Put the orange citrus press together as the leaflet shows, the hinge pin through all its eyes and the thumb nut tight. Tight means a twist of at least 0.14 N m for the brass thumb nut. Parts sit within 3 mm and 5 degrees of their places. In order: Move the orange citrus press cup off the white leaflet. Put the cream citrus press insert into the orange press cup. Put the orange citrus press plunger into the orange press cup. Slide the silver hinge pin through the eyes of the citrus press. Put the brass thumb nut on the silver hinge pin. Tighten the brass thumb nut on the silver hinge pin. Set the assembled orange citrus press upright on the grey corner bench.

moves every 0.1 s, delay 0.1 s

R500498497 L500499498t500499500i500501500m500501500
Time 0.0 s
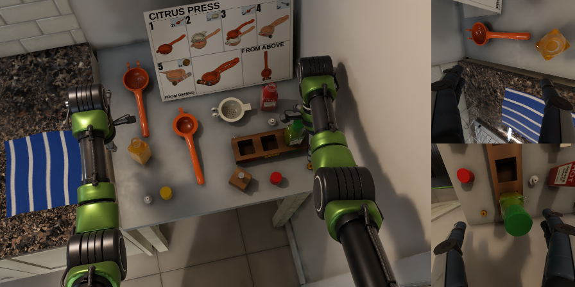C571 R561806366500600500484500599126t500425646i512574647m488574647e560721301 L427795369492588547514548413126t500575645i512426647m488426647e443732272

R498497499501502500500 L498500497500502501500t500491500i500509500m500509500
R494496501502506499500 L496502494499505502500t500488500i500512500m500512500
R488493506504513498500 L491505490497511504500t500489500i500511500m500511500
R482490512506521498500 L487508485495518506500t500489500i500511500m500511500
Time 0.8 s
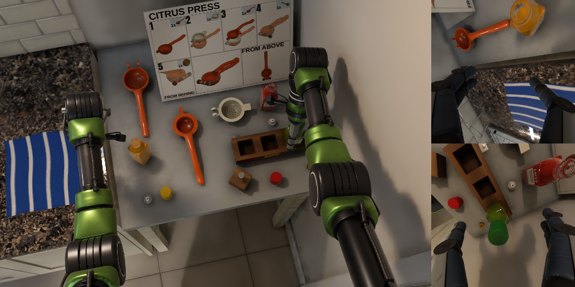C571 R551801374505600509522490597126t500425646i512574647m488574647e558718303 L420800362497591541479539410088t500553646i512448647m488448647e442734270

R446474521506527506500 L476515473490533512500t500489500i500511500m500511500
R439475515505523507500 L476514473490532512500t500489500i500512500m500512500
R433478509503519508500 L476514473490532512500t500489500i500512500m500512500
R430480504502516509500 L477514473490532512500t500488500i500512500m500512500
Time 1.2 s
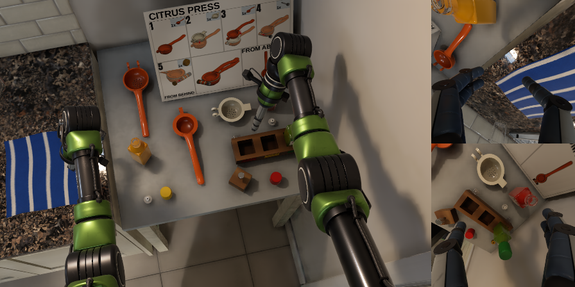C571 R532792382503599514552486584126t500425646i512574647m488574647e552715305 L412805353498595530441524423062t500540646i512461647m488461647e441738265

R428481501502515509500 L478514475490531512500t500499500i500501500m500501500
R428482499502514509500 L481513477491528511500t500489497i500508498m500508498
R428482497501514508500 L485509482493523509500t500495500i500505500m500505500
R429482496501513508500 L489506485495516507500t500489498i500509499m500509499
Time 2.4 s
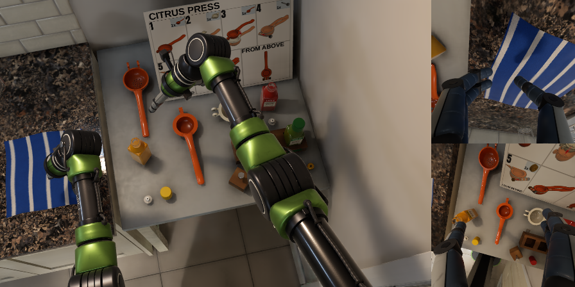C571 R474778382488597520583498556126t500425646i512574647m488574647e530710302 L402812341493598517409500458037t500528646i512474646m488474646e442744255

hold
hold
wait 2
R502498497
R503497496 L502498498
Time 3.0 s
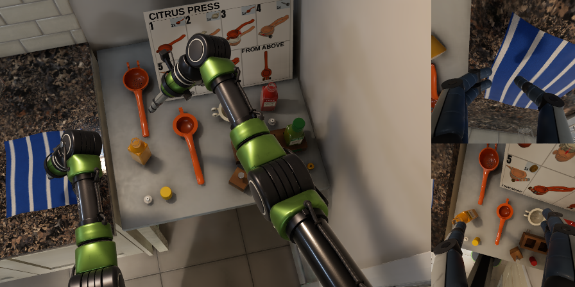C571 R474778382488597520583498556126t500425646i512574647m488574647e530710302 L402812341493598517409500458038t500528646i512473646m488473646e442744255

hold
R503498496
hold
hold
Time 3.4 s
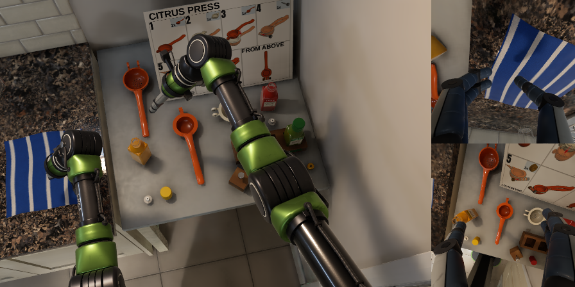C571 R475778382488597520583499556126t500425646i512574647m488574647e530712301 L402812341493598517409500458038t500528646i512473646m488473646e442745255

R501499498
hold
B503499498
B510498492
B521496484
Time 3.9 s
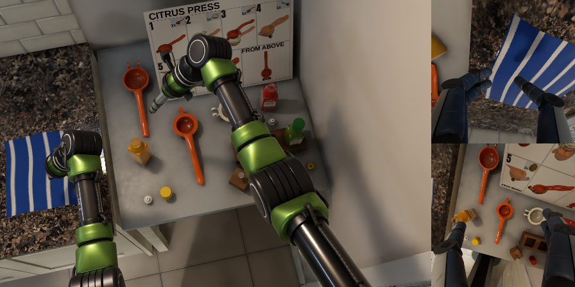C571 R475778382488597520583498556126t500425646i512574647m488574647e530712301 L402812342493598517409501458038t500528646i512473646m488473646e442745255

B531494476
B538492470
L502501503 B543491467
B545490465
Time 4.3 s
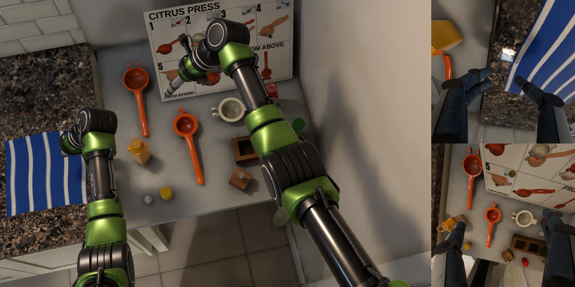C571 R487777395490597521586498551126t500425646i512574647m488574647e537711312 L412812360494598518407501465038t500528646i512473646m488473646e447744272

B544490465
R501497494500500500500 B540491468
B535493473
B527494479
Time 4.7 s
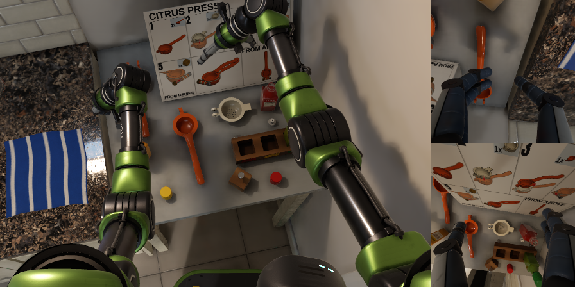C571 R509778417492597522591499542126t500425646i512574647m488574647e550712327 L431812389495598518403500474038t500528646i512473646m488473646e456745296

B517496486
hold
hold
hold
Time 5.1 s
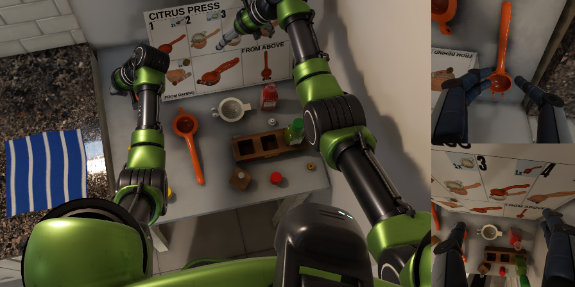C571 R520778425492597521593499538126t500425646i512574647m488574647e556713333 L440812400496598518402500478038t500528646i512473646m488473646e461745306

R499497496
hold
hold
hold
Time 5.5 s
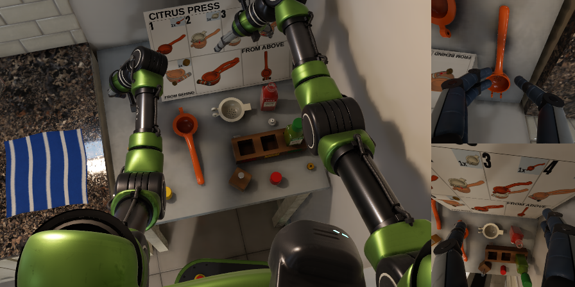C571 R518777423493597522593498538126t500425646i512574647m488574647e556712333 L439811398496598519402501478038t500528646i512473646m488473646e460745307

hold
hold
hold
hold
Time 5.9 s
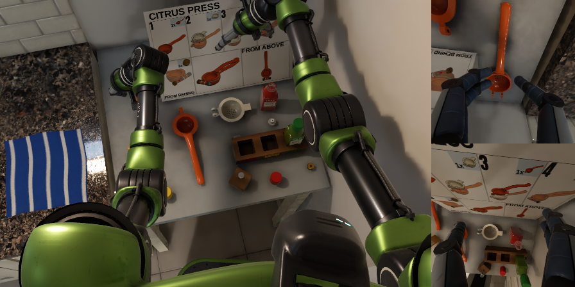C571 R519778424493597522593499538126t500425646i512574647m488574647e556712333 L439812400496598518402500478038t500528646i512473646m488473646e460745307

hold
L501500500
L502504500
L502510500
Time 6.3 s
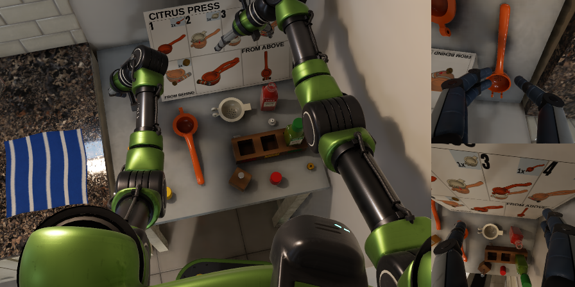C571 R519778424493597522593499538126t500425646i512574647m488574647e556712333 L439812399496598519402501478038t500528646i512473646m488473646e460745307

L503520501500501500500
L504527503
L505531504
L504531503
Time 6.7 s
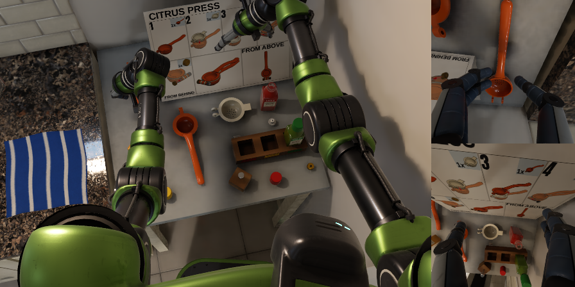C571 R519778424493597522593499538126t500425646i512574647m488574647e556712333 L440818400496598518402500479038t500528646i512473646m488473646e461743309

L503527501
L501521499
L501513499
L500508498
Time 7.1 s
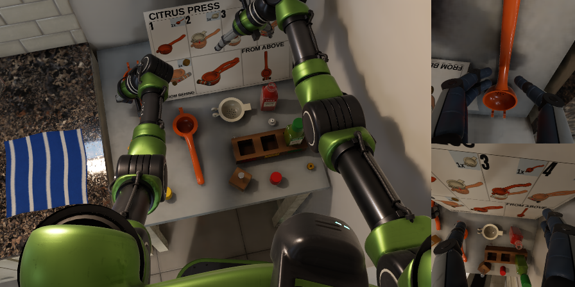C571 R519778424493597522593499538126t500425646i512574647m488574647e556712333 L441828401497598518402500479038t500528646i512473646m488473646e461740314

hold
hold
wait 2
Lt500495500i500505500m500505500
hold
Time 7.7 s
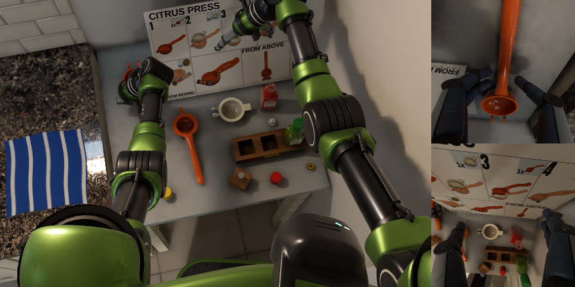C571 R519778424493597522593499538126t500425646i512574647m488574647e556712333 L441831401497598518402501479038t500528646i512473646m488473646e461739316

Lt500495500
Lt500495500i500505500m500505500
Lt500495500i500505500m500505500
Lt500495500i500505500m500505500
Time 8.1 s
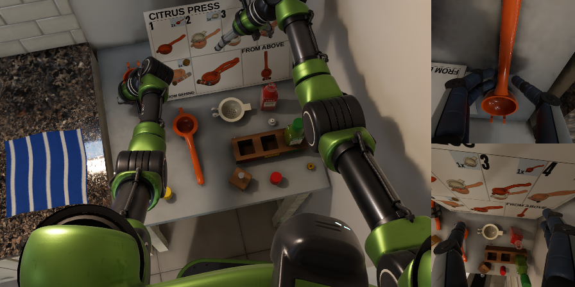C571 R519778424493597522593499538126t500425646i512574647m488574647e556712333 L441831401497598518402501479027t500523646i512478646m488478646e461739316

Lt500495500i500505500m500505500
Lt500495500i500505500m500505500
Lt500495500i500505500m500501500
Lt500499500i500501500m500501500
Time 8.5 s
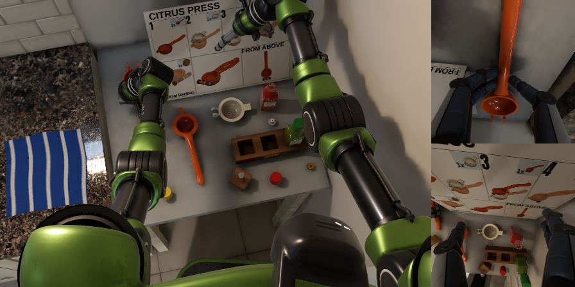C571 R519778424493597522593499538126t500425646i512574647m488574647e556712333 L441831401497598518402501479018t500517646i512483647m488482647e461739316

Lt500492497i500506498m500507498
Lt500484492i500512495m500513495
Lt500478489i500516493m500518493
Lt500480490i500516493
Li500517493m500518493
hold
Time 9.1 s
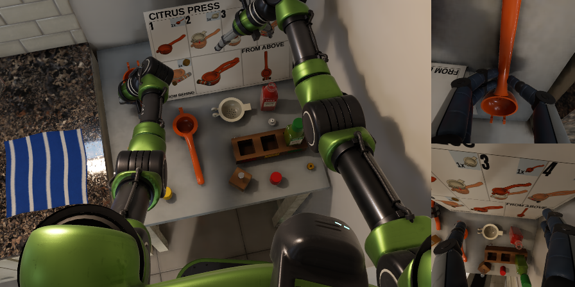C571 R519778424493597522593499538126t500425646i512574647m488574647e556712333 L441831401497598518402501479013t500514645i512485646m488484647e461739316

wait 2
R500498499502497501500t500508500i500492500m500492500 L501496499
R499498502504495502500t500512500i500488500m500488500 L501493499
R499498504507492503500t500511500i500489500m500489500 L501486498
R498497506508490503500t500510499i500490499m500490499 L501479498
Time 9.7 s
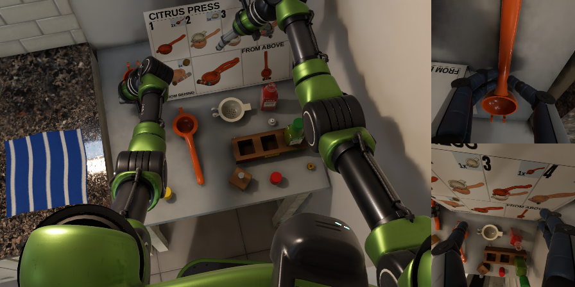C571 R518778424491597523592499540118t500432646i512567647m488567647e556712333 L441830401497598518402501479013t500514645i512485646m488484647e461739316

R498497505508490503500t500511500i500489500m500489500 L503474495501497500500
R498497504507492503500t500511500i500489500m500489500 L505474491501492500500
R500498502504495502500t500512500i500488500m500488500 L509481482501485501500
Rt500511500i500489500m500489500 L511491473501480501500
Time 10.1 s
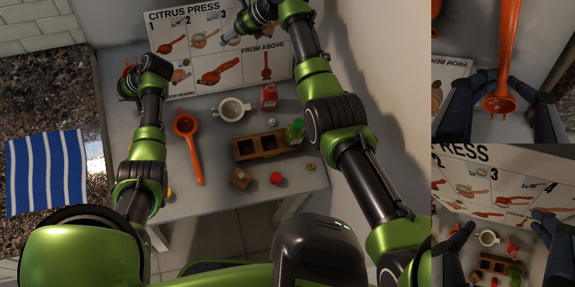C571 R517777427485594531587498550092t500445646i512554647m488554647e557711334 L442823400496598519403501476012t500514644i512485646m488484647e461742311

Rt500511500i500489500m500489500 L513502466500478500500
Rt500512500i500488500m500488500 L511509463499478500500
Rt500512500i500488500m500488500 L508510467499483500500
Rt500512500i500488500m500488500 L504508475499488500500
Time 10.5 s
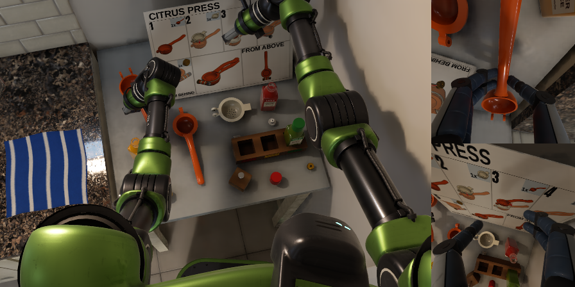C571 R517777428483593532586498552066t500458646i512541647m488541647e557710335 L445822390491598518412500452012t500514644i512485646m488484647e463746304

R500499497t500512500i500488500m500488500 L502505485
Rt500504499i500497499m500497499
Rt500515496i500488497m500488497
Rt500503499i500498499m500498499
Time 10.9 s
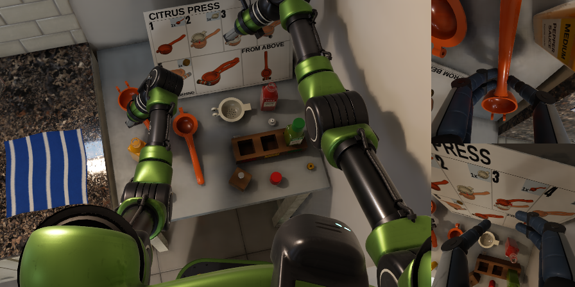C571 R517777428483593532586498552040t500471646i512528647m488528647e557710335 L446824384489598516418500443012t500514644i512485646m488484647e463748301

Rt500514496i500489498m500489498
Rt500497502i500500502m500500502 Lt500482492m500518492
Rt500507499i500495500m500495500 L500500499
Rt500494502i500503501m500503501 L500501499501499501500
